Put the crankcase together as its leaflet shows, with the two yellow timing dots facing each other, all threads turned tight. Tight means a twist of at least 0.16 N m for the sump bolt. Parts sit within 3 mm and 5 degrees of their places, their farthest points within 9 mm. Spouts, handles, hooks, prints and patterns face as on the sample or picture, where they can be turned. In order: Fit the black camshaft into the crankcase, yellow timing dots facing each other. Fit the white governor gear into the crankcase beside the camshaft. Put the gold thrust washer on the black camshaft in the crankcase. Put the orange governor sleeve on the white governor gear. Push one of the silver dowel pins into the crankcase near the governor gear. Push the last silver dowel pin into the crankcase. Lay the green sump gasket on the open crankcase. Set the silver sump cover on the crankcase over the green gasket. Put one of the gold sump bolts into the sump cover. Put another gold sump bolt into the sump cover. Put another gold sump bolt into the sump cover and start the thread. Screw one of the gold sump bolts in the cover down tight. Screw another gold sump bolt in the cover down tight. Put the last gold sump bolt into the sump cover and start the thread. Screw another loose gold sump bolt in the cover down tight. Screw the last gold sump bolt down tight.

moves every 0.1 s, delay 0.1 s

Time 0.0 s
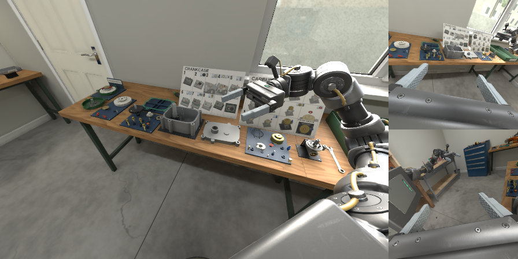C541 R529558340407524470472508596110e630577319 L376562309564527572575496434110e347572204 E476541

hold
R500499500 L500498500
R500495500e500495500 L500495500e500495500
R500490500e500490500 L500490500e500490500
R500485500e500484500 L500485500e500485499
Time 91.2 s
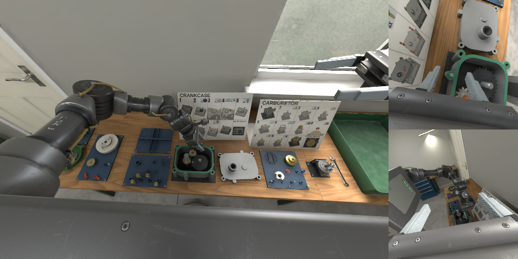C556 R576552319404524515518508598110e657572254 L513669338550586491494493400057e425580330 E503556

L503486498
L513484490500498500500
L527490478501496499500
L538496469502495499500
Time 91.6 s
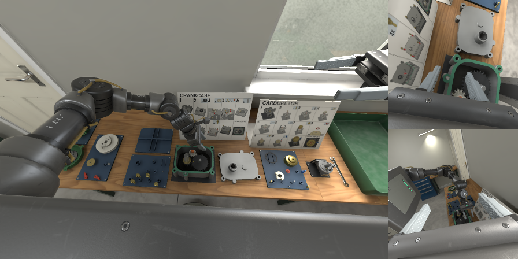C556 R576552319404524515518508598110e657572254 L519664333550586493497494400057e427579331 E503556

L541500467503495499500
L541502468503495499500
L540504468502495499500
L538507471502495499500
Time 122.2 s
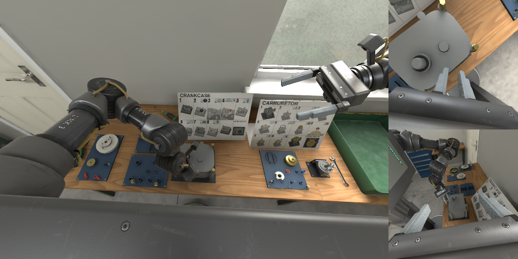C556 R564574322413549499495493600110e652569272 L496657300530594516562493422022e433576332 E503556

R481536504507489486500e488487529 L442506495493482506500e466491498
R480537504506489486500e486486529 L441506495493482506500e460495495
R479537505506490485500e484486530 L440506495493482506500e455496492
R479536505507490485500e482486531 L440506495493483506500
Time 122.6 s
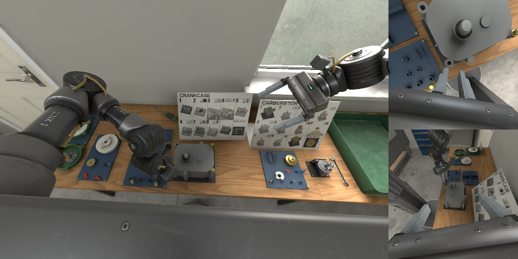C556 R556587323423564492480487597110e647565282 L474659299520597514578493438022e420574331 E503556

R480535505507489485500e479485531 L441505495494483506500
R481536505507489486500e477485532 L442505494494483506500
R481536506507489486500e473485534 L443505495493483506500
R481535506507489486500e470484533 L443506495493483506500e441496467
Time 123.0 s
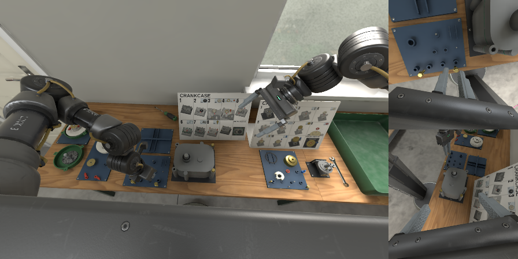C556 R547605326442581488459484590110e636558298 L447662296508599507593495463022e392572322 E503556

R480535506507489485500e466481534 L446509495494484506500
R480536506506489485500e461481533 L452514495495486505500
R481535506507490485500e459487533 L468521497497490503500
R483534507507490486500e457489529 L483525498498495502500
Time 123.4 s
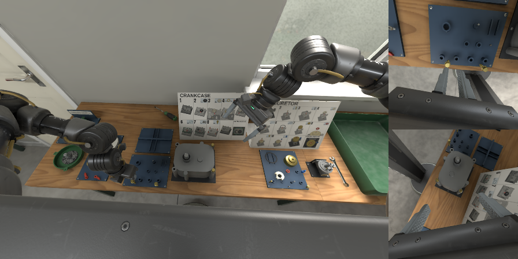C556 R539619329463592489442487581110e621551312 L428668295501600501599500483022e374572308 E503556

R483534507507489486500e452489528 L494521499
R483535508507489486500e448494526 L499513500500496500500
R481535507507489486500e444498523 L501506500501483500500
R481537506506489486500e442502520 L500502500501468500500
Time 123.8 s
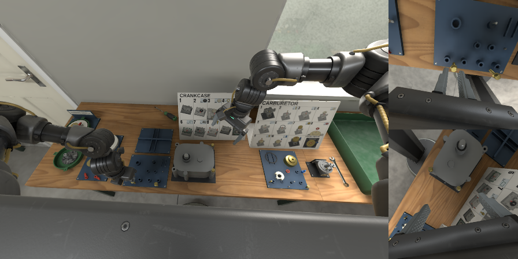C556 R531634332484598493428493569110e599549323 L426674294500600500600500494022e372576305 E503556

R482538506506490487500e445509515 L500500500500457500500
R486540505506492489500 L500500500500451500500
R492538503504495493500 L501500500500449500500
R497533502 L501499500500450500500
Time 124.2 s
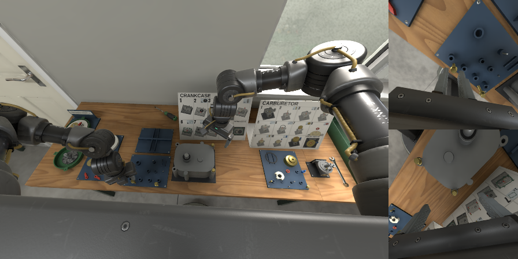C556 R526651334500600500420500560110e580555328 L426674294500600500582500557022e373577305 E503556

R500523500 L501499499500454500500
R501514500 L501499499500462500500
R500505500 L501500500500478500500e502498503
L500500500500492500500
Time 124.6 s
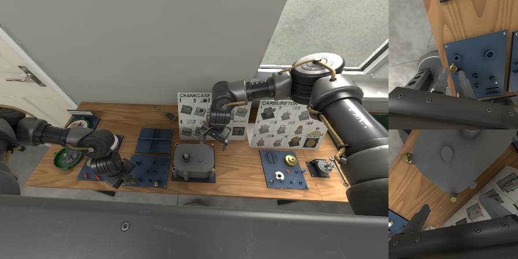C556 R525658334500600500420500560110e578560328 L426674294500600500542500591022e372577305 E503556

hold
hold
R501500500500500500460 L500501500
R501500500500500500460 L500507499
R500500500500500500460 L501513499
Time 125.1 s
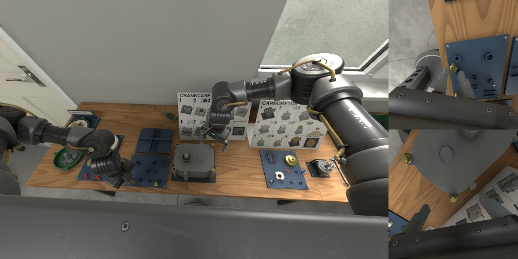C556 R525657334500600500420500559110e578560328 L426674294500600500541500591022e372577305 E503556

R500500500500500500460 L501513499
R500500500500500500460 L500510500
R500500499500500500460 L500506500
R500500499500500500461 L500502500
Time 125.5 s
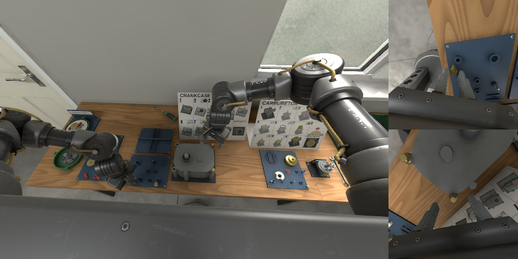C556 R525657334500600500420500560053e578560327 L426680294500600500541500591022e372580304 E503556

hold
hold
hold
hold
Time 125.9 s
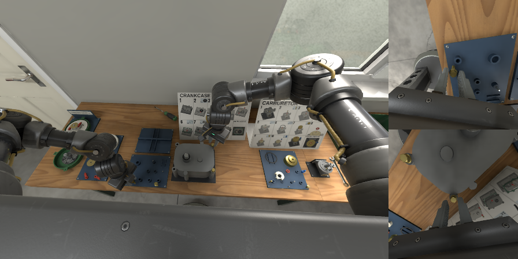C556 R525658334500600500420500559021e578560328 L427680294500600500541500591022e372580304 E503556

hold
L500500500500499500478
hold
hold
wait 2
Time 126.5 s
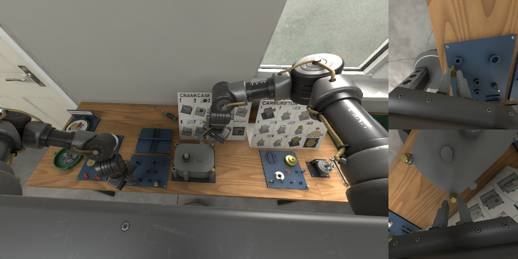C556 R525658334500600500420500559021e578560328 L426680294500600500540500591013e372580304 E503556

hold
L500494500
L500485500
L506477501500497500500
L518472503500491500500
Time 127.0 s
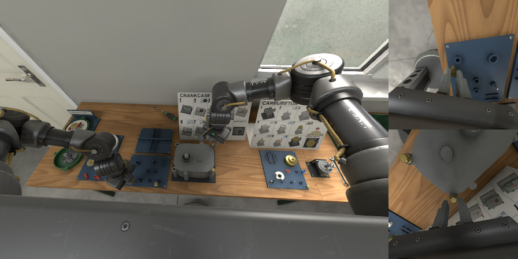C556 R525658334500600500420500559021e578560328 L427676294500600500540500592012e373577305 E503556

L527473505500485500500
L531478506500482501500
L533484506500481501500
L533487506500481500500e544491530
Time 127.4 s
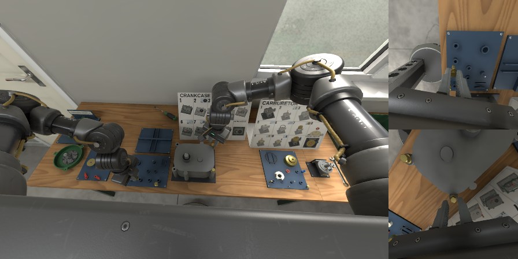C556 R525658334500600500420500559021e578560328 L436667296500600500523500597012e382574315 E503556

L533488506500481500500
L532488506500481500500
R500499500 L533488506500481500500e543481523
L533488506500481499500e544477519
